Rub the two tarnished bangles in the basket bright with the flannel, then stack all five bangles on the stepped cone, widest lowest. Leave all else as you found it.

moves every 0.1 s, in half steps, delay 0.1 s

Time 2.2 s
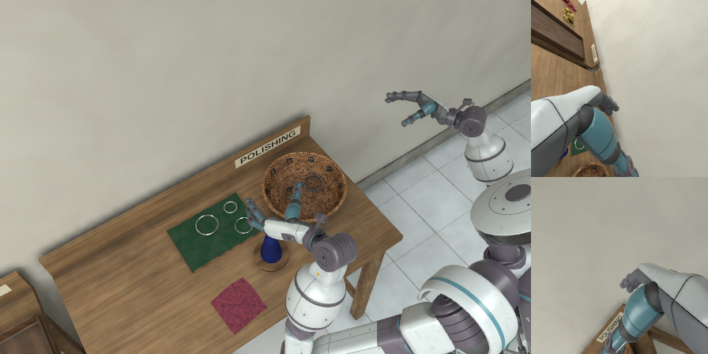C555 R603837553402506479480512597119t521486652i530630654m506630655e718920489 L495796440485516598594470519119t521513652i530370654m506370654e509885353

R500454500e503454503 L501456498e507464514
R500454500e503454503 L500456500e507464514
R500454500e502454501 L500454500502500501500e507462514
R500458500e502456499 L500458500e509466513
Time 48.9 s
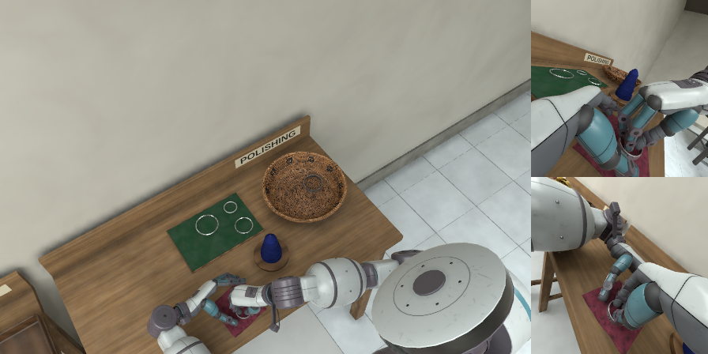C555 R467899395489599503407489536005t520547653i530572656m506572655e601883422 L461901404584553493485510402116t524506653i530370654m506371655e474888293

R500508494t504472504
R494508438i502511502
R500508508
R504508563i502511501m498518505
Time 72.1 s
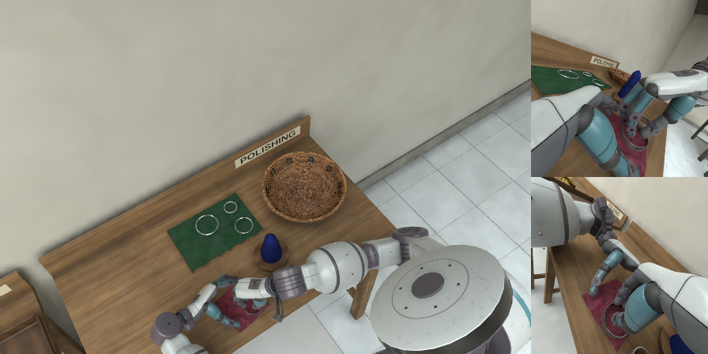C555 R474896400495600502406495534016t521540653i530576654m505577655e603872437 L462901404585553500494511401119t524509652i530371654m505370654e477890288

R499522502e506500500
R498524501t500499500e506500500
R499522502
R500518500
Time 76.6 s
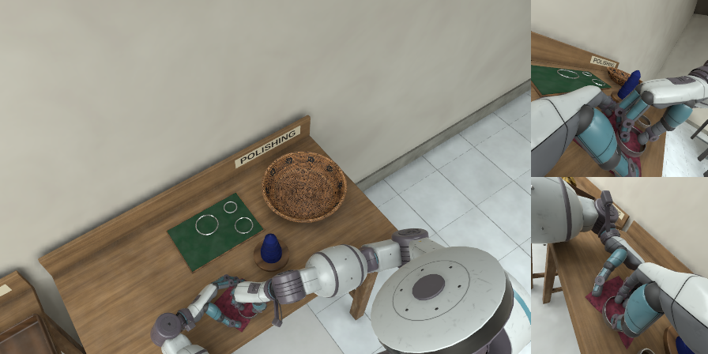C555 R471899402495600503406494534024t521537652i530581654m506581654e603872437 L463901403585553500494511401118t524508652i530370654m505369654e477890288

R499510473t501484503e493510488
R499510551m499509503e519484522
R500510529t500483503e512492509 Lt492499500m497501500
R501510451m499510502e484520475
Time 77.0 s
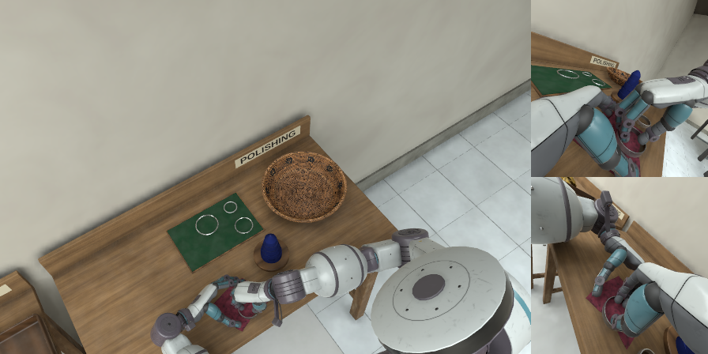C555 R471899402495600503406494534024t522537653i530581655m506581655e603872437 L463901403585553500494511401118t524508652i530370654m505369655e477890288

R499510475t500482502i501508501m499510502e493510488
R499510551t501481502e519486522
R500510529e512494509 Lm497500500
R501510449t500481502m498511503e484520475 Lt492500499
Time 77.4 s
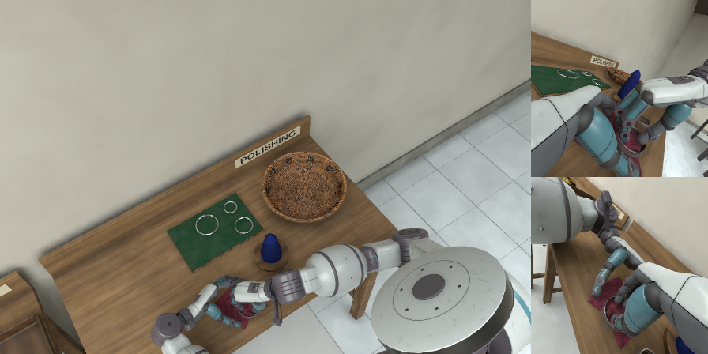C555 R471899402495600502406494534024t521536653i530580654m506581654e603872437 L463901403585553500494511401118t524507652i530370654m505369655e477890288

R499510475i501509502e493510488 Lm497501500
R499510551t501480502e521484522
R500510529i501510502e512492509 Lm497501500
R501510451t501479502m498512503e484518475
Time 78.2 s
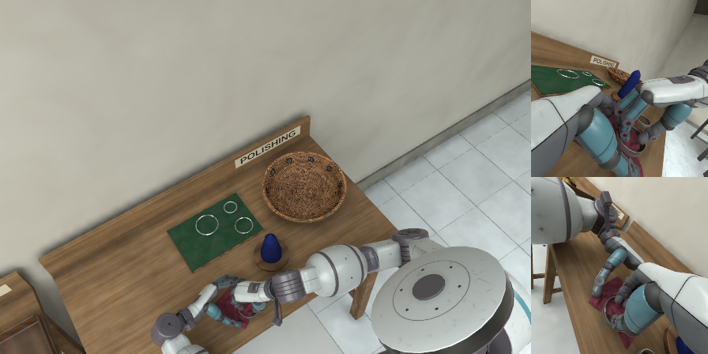C555 R471899402495600502406494534024t521536653i530581654m506581654e603872437 L463901403585553500494511401118t524507652i530370654m505368654e477890288

R500510469
R499510479t501476502m499513503 Lm497500501
hold
Rt502475502i502512502
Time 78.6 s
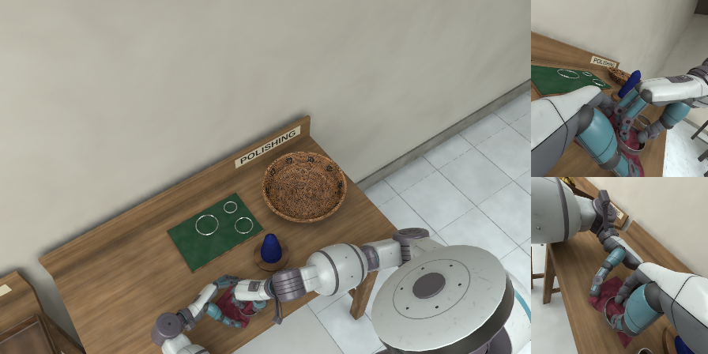C555 R471899401495600502406494534024t521536653i529581654m506581654e603873436 L463901403585553500494511401119t524508652i530370654m506369655e478890288

hold
Rt502474502
Rm499514504
Rt501473502
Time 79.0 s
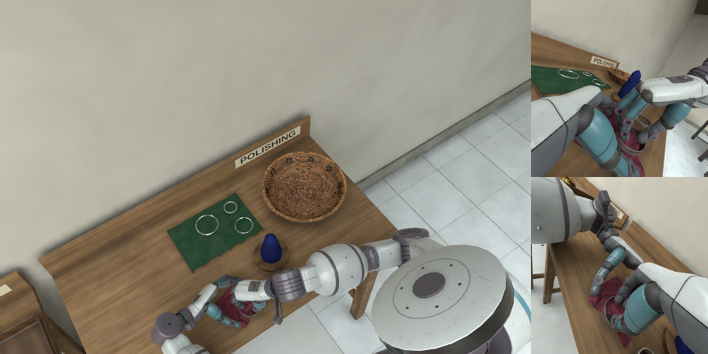C555 R471899401495600502406494534024t521536653i530581654m506581654e603873436 L463901404585553501494511401119t524509651i530370654m506370655e478890288

Ri501513502
Rt502472502
hold
Rt502471502m498515504
Ri501514502 Lm497502500
Rt502470501
hold
Rt502469501
Ri502515502m498516504
Rt502469502
Rt502468502
Rm498517504
Ri502516503
Rt502467502
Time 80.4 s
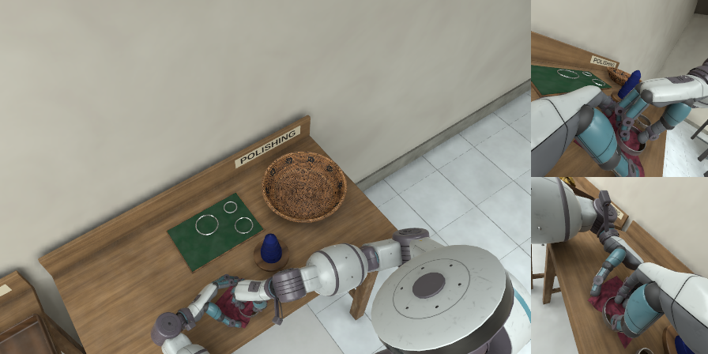C555 R472899401494600502406494534024t521536653i530580655m506581654e603873436 L463901404585553500494511401119t524509651i530370654m506370654e477890288

Ri502517503m498518504
hold
Rt502466502
Ri502518502m498519504
Rt503465502
hold
Ri502519502
Rt503464501
Rm498520504 Lt491498500
hold
Rt503463500i502519503
Ri502520503
Rm498521504
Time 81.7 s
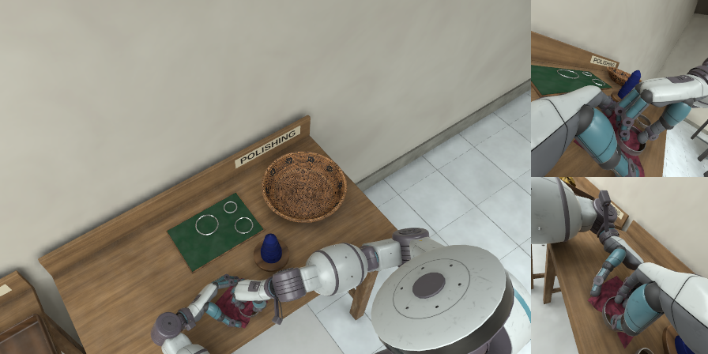C555 R472899401495600502406494534024t521536653i530581654m506581654e603873436 L463901404585553500494511401119t524509652i530370654m506370654e477890288

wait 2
Rt503462501
Rm498521504
hold
Rt503461501i503520503
Rm498522504
hold
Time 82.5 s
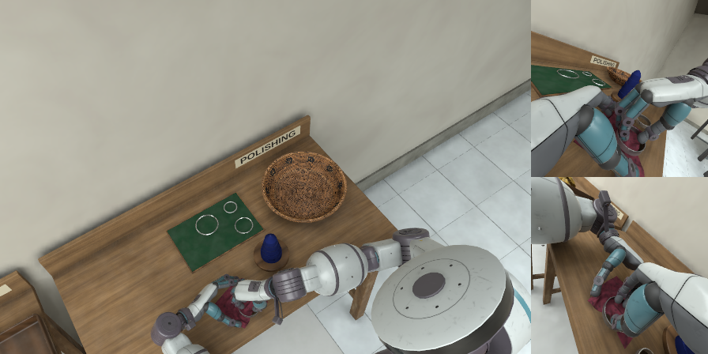C555 R471899401494600502406494534024t522537652i530581655m506581654e603873436 L463901404585553500494510401119t524509652i530370654m506370654e477890288

hold
Ri502521502m497522504
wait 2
Rt503460501
hold
R501510498m497523504
R503508495
R506508493
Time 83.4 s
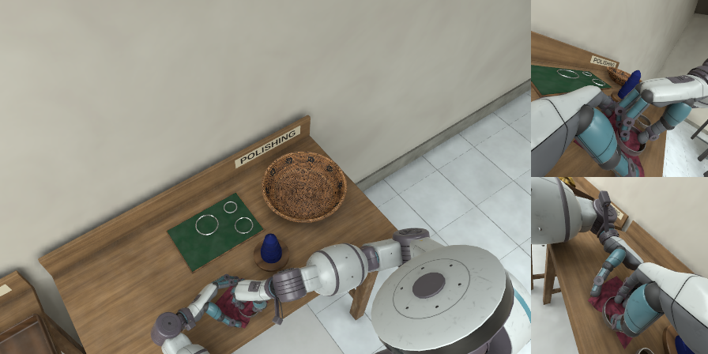C555 R472899401494600502406494534024t522537652i530581655m506581654e603873436 L463901404585553500494510401119t524509652i530370654m506370654e477890288

R508508492 Lm497502501
R510508494i502521501 Lt492499499
R508508494t502467502i502514502m498517504
R505506495t500491502i500499501m499501502
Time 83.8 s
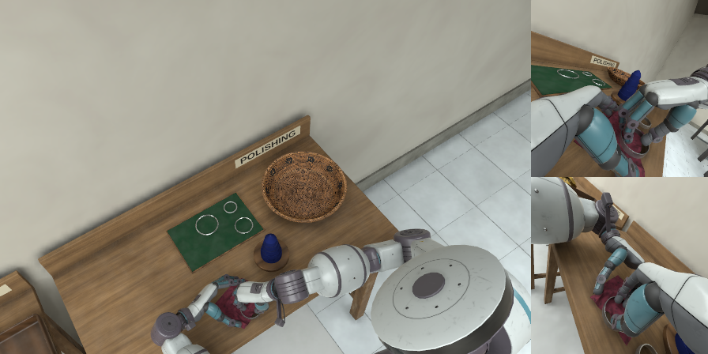C555 R473899399494600502406494534024t522537652i530582654m506581654e604873436 L463901404585553501494511401119t524509652i530370654m506370655e478890288

R502502499t500498501i500498500m500497500 Lt493496502i500504501m498503500
R500502500t500500501i500496500m500496500 L498500499t496494503i500507501m499505500
R500500500t500504500i500497500 L490484499t497495502i500508501m500505500
R500488500500500500500t500502500i500498500 L485470500i500505500m500505500
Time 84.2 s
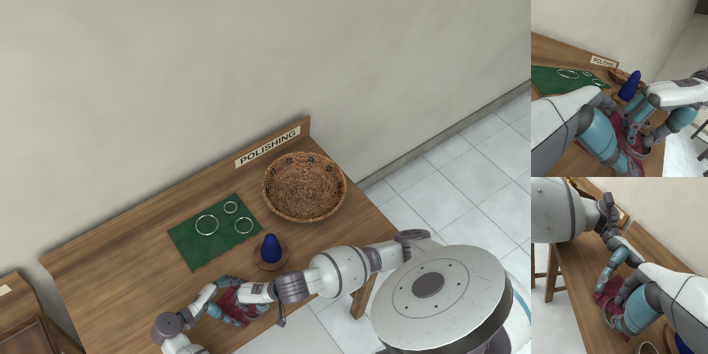C555 R474899399495600502406495534021t522536653i530577655m506577654e604873436 L462900404585553500494510401109t521505654i529377655m505373655e477889288

R502470499501500502500t501513496i500491497m500495498 L484464500m501505500
R509470496504500509500t502522493i500486495m500492497 L490476499m500505500
R518482495507500519500t499500500i500501500m500500501e541504501 Lt500494501i500505501m500502500
R523492492508500523500t499499501i500502501m500501501e557508495 Lt500502500i501500500
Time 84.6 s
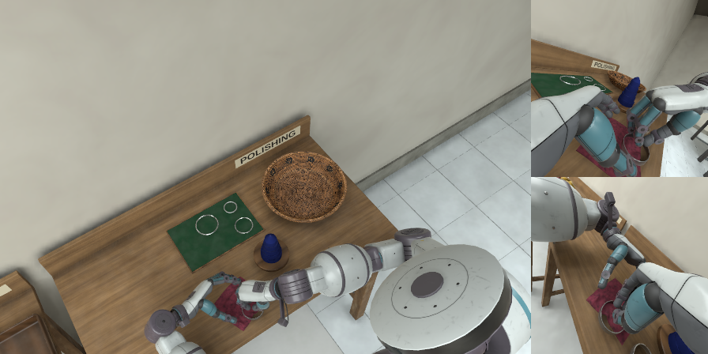C555 R475893398490599504406489534000t523551649i530567651m506571652e605873436 L459894404585553500494511401105t522504654i529380655m506378655e474888288

R521496491506500522500t499489504i500508503m500505502e556510490 Lt500502499i500499500m500501500
R516500494505500518500 Lt500503499
R511504497505500512500 Li500499500
R505502497
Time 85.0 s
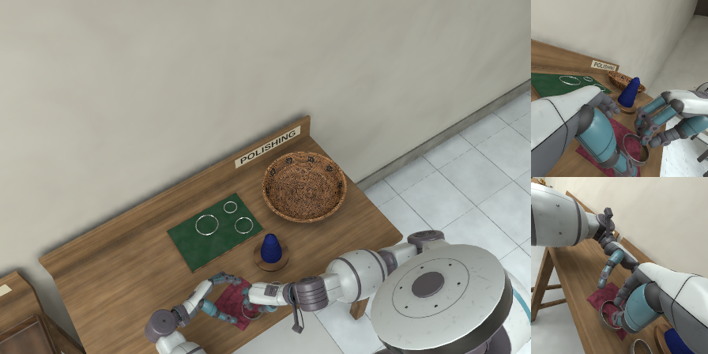C555 R478892397476597509409474533014t522541653i530575654m506576654e616875435 L460894404585553500494511401105t522504653i530379655m506379655e474888288

Rt500499500
hold
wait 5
L501502498
hold
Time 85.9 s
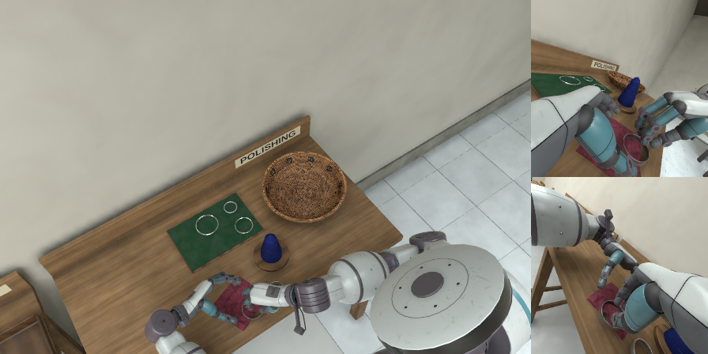C555 R478892397474596509409473532016t522540653i530576655m506576655e617875434 L460894404585553500494511401105t522504653i530380655m506379655e474888288

hold
R488504505497500495500t500499500i500501500
R477506510495500488500m500501500
R462508517493500481500
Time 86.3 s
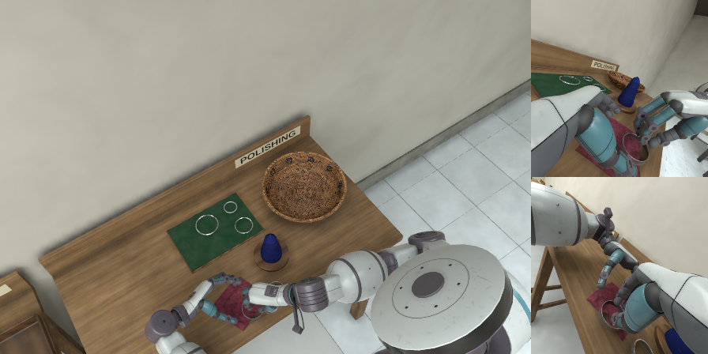C555 R476893398478597508408477533017t521539653i530576655m506576655e614875435 L460894403585553500494511401105t522504653i530380655m506379655e475888288

R456512519492500477500
R454512517492500477500
R463512513493500481500
R477516510495500488500 L500500500
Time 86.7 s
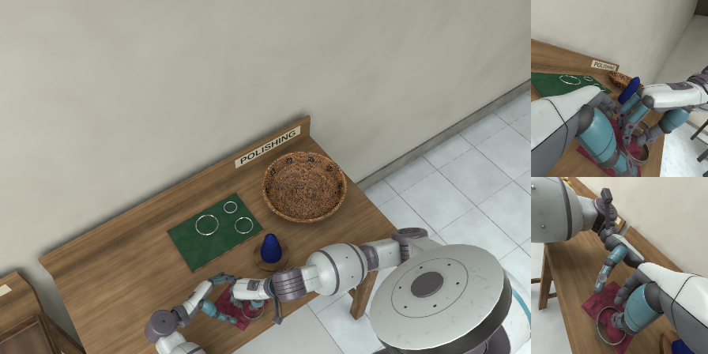C555 R469895401492600503406492534018t521539653i530577655m506577655e602872436 L460895404585553500494511401105t522504653i530380655m506379655e474888288

R488520507498500493500e484494504
R495524503
R498522499
R501516498
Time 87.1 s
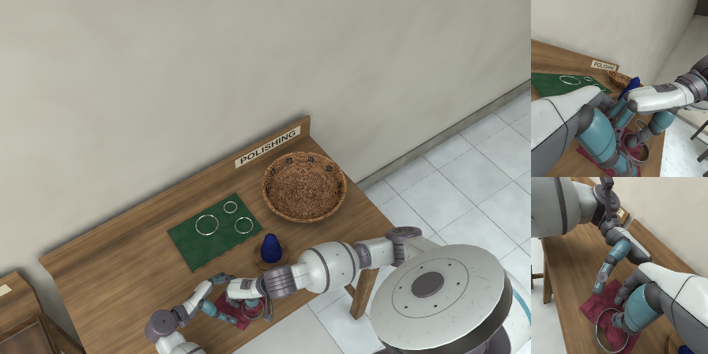C555 R466900402497600501406497534018t521539653i530577655m506577655e597872436 L460894404585553500494511401105t522504653i530380655m506379655e474888288

hold
Rt500503500i500496500m500496500
Rt500505500i500495500m500495500
Ri500495500m500495500
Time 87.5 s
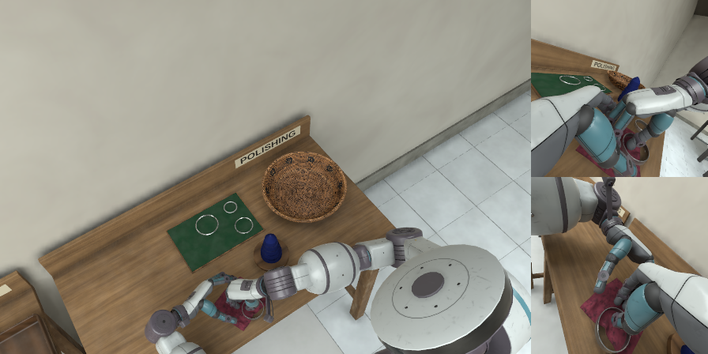C555 R466900402497600501406497534015t521540653i530575655m506576655e598872436 L460894404585553500494511401105t522504653i530380655m506379655e475888288

Rt500505500i500494500m500495500
Rt500505500i500495500m500495500
Rt500505500i500494500m500495500
Rt500506500i500494500m500494500
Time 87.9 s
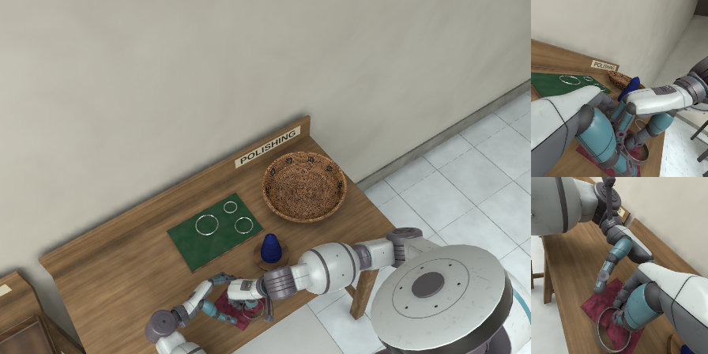C555 R466900402497600501406497534005t521544654i530569655m506569655e598872436 L460894404585553500494511401105t522504653i530380655m506379655e475888288

Rt500507500i500494500m500495500
Rt501507499i500494499m500494500
Rt501509497i500494498m500497499
Rt503524491i499484493m501492496
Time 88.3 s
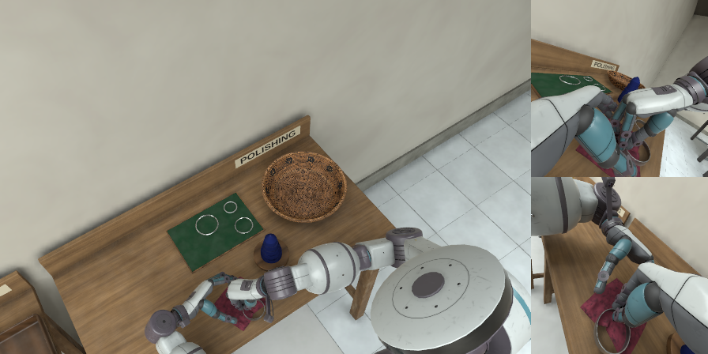C555 R466900402497600501406497534000t521546655i530564655m506564655e597872436 L460894404585553500494511401105t522504653i530380655m506379655e475888288

Rt505537484i498476489m501488493
Rt505541481i498473487m501487493
hold
hold
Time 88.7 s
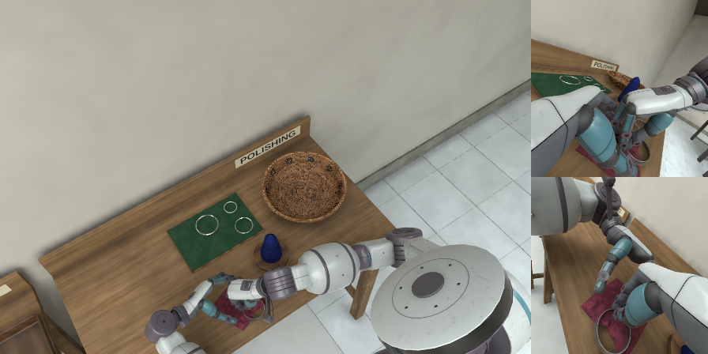C555 R466900402497600501406497534000t521548654i530563655m505562654e597872436 L460894404585553500494511401105t522504653i530380655m506379655e475888288

hold
R499500502
R501488502
R504478499503500505500
R511470497505500512500
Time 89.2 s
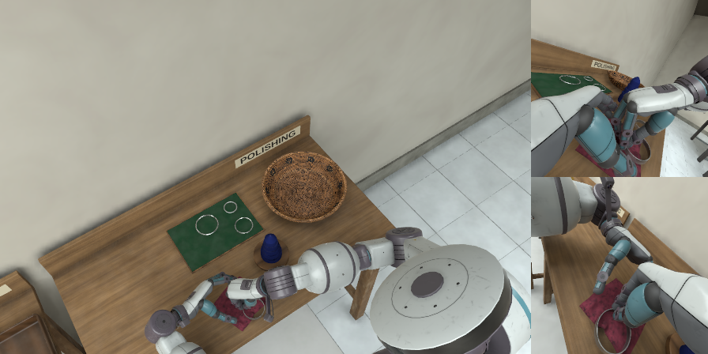C555 R466899402496600501406496534000t520548654i530563655m505562654e597872437 L460895404585553500494511401105t522504653i530380655m506379655e475888288

R520468495507500519500
R527464493508500523500
R525466492508500523500
R518474495507500519500e537502502
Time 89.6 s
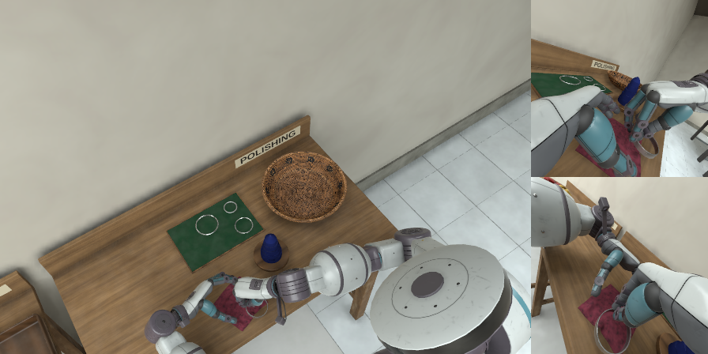C555 R470891401482598506408481533000t520548654i530563655m505562654e605873437 L460894404585553500494511401105t522504653i530380655m506379655e475888288

R509484496503500511500e520500503
Re508500500
hold
hold
